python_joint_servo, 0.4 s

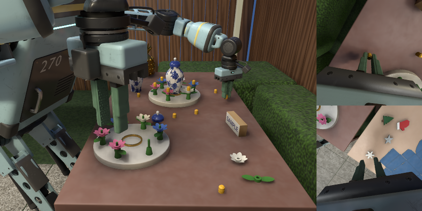R joints 129 65 -85 101 -82 104 -31, 483 -380 282, 0 0 -100, 94 -35 0, 27. L joints 109 43 -99 59 93 -75 -32, 620 401 46, 0 0 -100, -75 -66 0, 13. Torso joints 403. Base. Camera 657 -695 461, -28 87 -40, 95 30 -1
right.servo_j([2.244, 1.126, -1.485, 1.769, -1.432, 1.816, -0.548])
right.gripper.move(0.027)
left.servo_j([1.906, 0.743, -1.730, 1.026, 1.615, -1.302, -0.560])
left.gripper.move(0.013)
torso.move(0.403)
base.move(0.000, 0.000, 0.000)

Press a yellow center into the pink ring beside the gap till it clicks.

right.servo_j([2.243, 1.126, -1.486, 1.769, -1.432, 1.815, -0.548])
left.servo_j([1.988, 0.802, -1.773, 1.419, 1.573, -1.328, -0.225])
left.gripper.move(0.006)
